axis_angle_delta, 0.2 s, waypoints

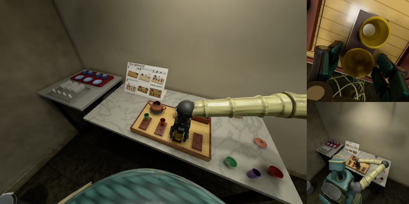R 490 13 80, 0 0 -100, 8 -100 0, 68. Base. Camera 128 31 654, 69 28 -67, 38 -93 0

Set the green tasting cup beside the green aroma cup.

position: 0.0 0.0 1.5; rotation: 0.70 0.41 0.59 0.4
base: 0.0 0.0 0.0
